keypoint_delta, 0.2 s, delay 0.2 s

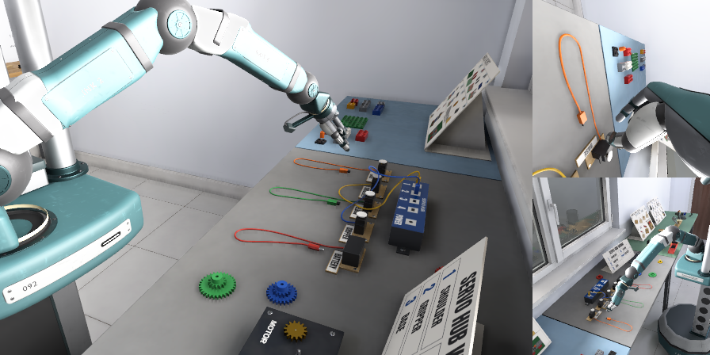R 218 364 966, 61 78 -11, 18 0 98, 12, tips 15 28 124, 16 65 125, 6 44 74. Base. Camera 452, 0 44 90, 100 -1 0

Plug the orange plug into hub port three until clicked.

R495547508498501496500501505t500500500i500500500m500500500 B500500500
